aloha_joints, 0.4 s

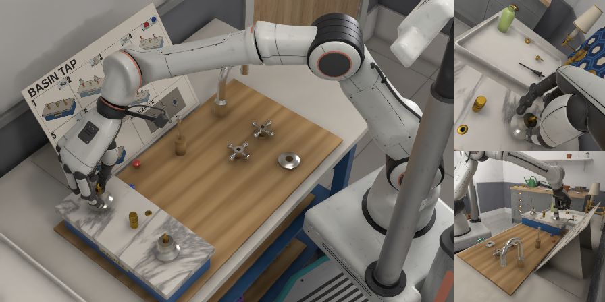R joints -48 29 81 20 61 -86, 416 581 131, -1 -1 -100, -17 99 0, 3, tips 2 48 176, 41 81 178, 9 63 98, -14 59 88, -31 57 80. Torso joints 412. Camera -523 920 1352, 54 -39 -75, -58 -82 1
[-0.845, 0.503, 1.409, 0.357, 1.061, -1.499, 0.02, 0.002, 0.048, 0.176, 0.041, 0.081, 0.178, 0.009, 0.063, 0.098, -0.014, 0.059, 0.088, -0.031, 0.057, 0.080, 0.412]

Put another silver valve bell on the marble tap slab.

[-0.846, 0.503, 1.409, 0.357, 1.060, -1.499, 0.00, 0.017, 0.059, 0.175, 0.033, 0.069, 0.174, 0.009, 0.063, 0.098, -0.014, 0.059, 0.089, -0.030, 0.057, 0.079, 0.412]
